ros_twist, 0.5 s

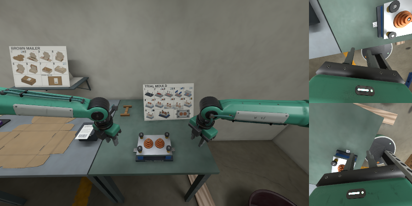R 444 -216 182, 0 -1 -100, -87 -50 0, 37. L 444 206 181, 0 0 -100, -38 -92 0, 37. Base. Camera 142 -1 638, 81 -1 -59, -1 -100 0

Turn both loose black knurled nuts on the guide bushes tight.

finished: true
